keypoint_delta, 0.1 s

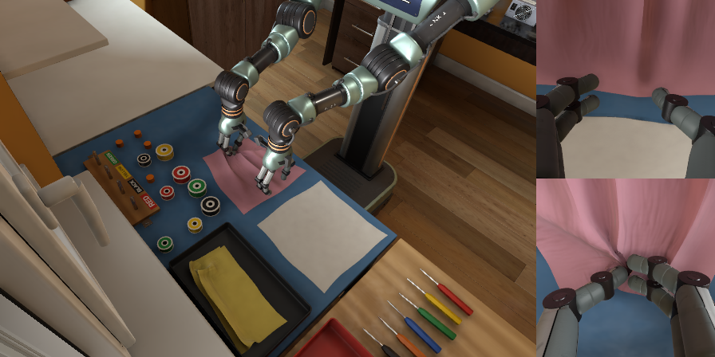R -65 821 792, 0 100 0, -74 0 -68, 0, tips 0 -7 142, 12 10 145, -12 9 145. L 64 800 646, 0 100 0, 73 0 68, 52, tips 0 35 145, 12 -34 147, -12 -34 147. Base. Camera 837, 4 77 63, 100 -5 0

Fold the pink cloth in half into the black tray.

R500500500529501527475501477t500475503i500521502m500521502 L500500500t500500500i500499500m500500500 B500500500
